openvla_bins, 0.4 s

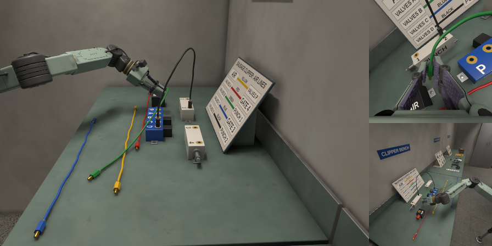R -98 -136 1260, 81 56 18, -36 71 -60, 14. Base. Camera 452, 2 -93 -38

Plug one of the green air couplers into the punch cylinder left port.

168 113 136 86 103 53 1 128 128 128
